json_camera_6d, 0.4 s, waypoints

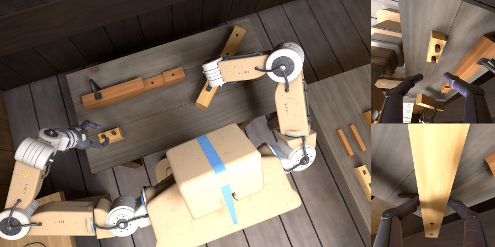R 140 -219 1080, 18 -13 98, -89 -44 10, 43, tips 0 -29 145, 0 30 146. L -318 38 974, 39 -8 92, -57 -80 18, 41, tips 0 29 146, 0 -28 146. Base. Camera 1116, 0 -22 -98
{"right": {"position": [0.140, -0.219, 1.080], "rotation": [-0.419, 0.887, 0.196, -0.891, -0.443, 0.102], "gripper": 0.043, "thumb": [0.000, -0.029, 0.145], "index": [0.000, 0.030, 0.146]}, "left": {"position": [-0.318, 0.038, 0.974], "rotation": [-0.720, 0.595, 0.359, -0.573, -0.800, 0.176], "gripper": 0.041, "thumb": [0.000, 0.029, 0.146], "index": [0.000, -0.028, 0.146]}, "base": [0.000, 0.000, 0.000]}

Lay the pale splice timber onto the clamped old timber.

{"right": {"position": [0.130, -0.215, 1.077], "rotation": [-0.161, 0.971, 0.176, -0.985, -0.169, 0.035], "gripper": 0.029, "thumb": [0.000, 0.001, 0.133], "index": [0.000, -0.013, 0.126]}, "left": {"position": [-0.317, 0.037, 0.973], "rotation": [-0.719, 0.595, 0.358, -0.574, -0.800, 0.176], "gripper": 0.041, "thumb": [0.000, 0.031, 0.146], "index": [0.000, -0.029, 0.147]}, "base": [0.000, -0.001, 0.000]}
